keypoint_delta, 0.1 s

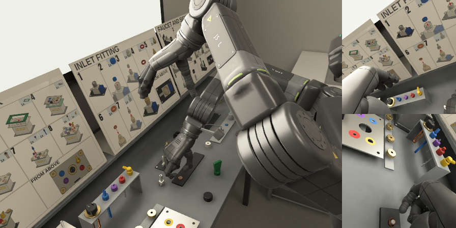R -11 617 661, 0 100 1, -84 0 -55, 11, tips 18 29 107, 18 65 108, 7 43 71, -10 40 65, -21 38 58. L -22 288 601, 0 100 0, 97 0 -23, 96, tips 15 12 123, 21 -106 124, 4 -106 125, -13 -107 122, -28 -104 102. Base. Camera 638, -3 51 86, 100 6 0

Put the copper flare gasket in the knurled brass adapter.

R500508499504500503497500497t500499500i500500500m500500503r500500501l500500501 L500500500501500500501500500 B500500500
